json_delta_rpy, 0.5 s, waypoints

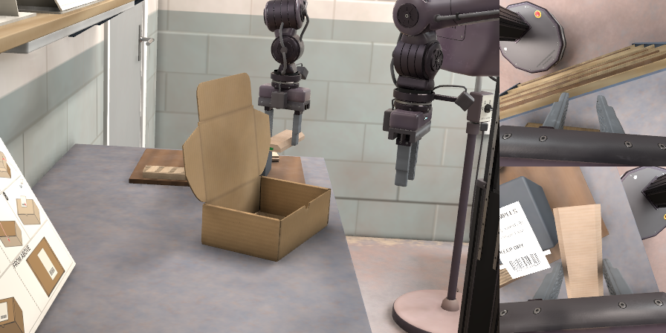R 371 -251 989, 0 0 -100, -74 68 0, 55. L 344 258 1041, 0 0 -100, 70 71 0, 40. Base. Camera 1077 1451 1412, -34 -91 -26, -94 33 5

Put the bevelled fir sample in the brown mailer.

{"right": {"position": {"x": -39.2, "y": 110.1, "z": -0.7}, "rotation": {"roll": 0.2, "pitch": 0.2, "yaw": 0.1}, "grip": 0.45}, "left": {"position": {"x": -0.3, "y": -0.4, "z": 0.4}, "rotation": {"roll": 0.0, "pitch": -0.1, "yaw": 0.0}}, "base": {"forward": 0.1, "left": -0.1, "turn_left": 0.0}}
